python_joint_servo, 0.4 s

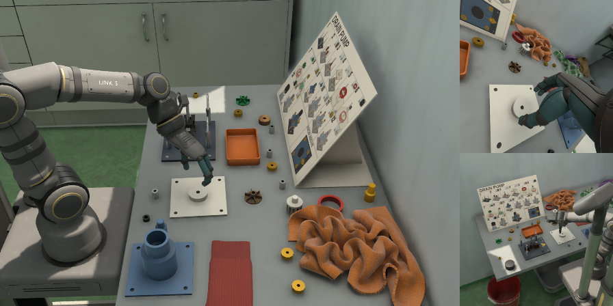R joints -34 -19 0 133 -40 63 99, 348 78 72, 2 3 -100, 70 -71 -1, 57, tips 13 5 105, 17 74 106, 4 74 105. Torso joints 374. Base. Camera 410 -754 809, 1 77 -63, 100 -3 -1
arm.servo_j([-0.594, -0.337, 0.007, 2.324, -0.706, 1.108, 1.720])
arm.gripper.move(0.057)
arm.move_thumb(0.013, 0.005, 0.105)
arm.move_index(0.017, 0.074, 0.106)
arm.move_middle(0.004, 0.074, 0.105)
torso.move(0.374)
base.move(0.000, 0.000, 0.000)

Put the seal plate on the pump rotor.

arm.servo_j([-0.572, -0.277, 0.012, 2.318, -0.718, 1.129, 1.779])
arm.gripper.move(0.056)
